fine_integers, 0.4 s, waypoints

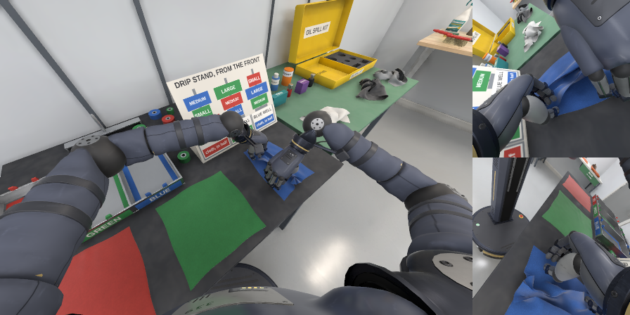R 392 -199 24, 0 0 -100, -49 87 0, 10, tips 15 35 124, 21 59 125, 4 60 125, -13 61 122, -28 63 110. L 525 -145 24, 0 0 -100, -48 88 0, 11, tips 15 -33 124, 21 -60 125, 4 -60 125, -13 -59 122, -28 -60 109. Base. Head -8 50. Camera 126 -11 508, 64 -9 -77, -14 -99 0
39178,-19922,2395,-7895,30408,-23,976,1518,3488,12352,2102,5902,12462,439,6027,12515,-1262,6076,12177,-2784,6324,10963,52497,-14531,2442,-7776,30435,-58,1143,1521,-3348,12384,2095,-5960,12502,374,-6022,12513,-1257,-5880,12184,-2787,-6039,10907,0,0,0,-1383,8726

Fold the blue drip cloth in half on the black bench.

39242,-19900,1678,-7887,30397,-27,1007,1497,3362,12413,2101,6004,12508,439,6025,12547,-1264,6068,12179,-2777,6319,10964,52030,-14499,1610,-7759,30436,-69,1169,1526,-3359,12484,2095,-6041,12501,374,-6062,12536,-1266,-6090,12187,-2790,-6236,10909,8,0,-3,-1378,8726
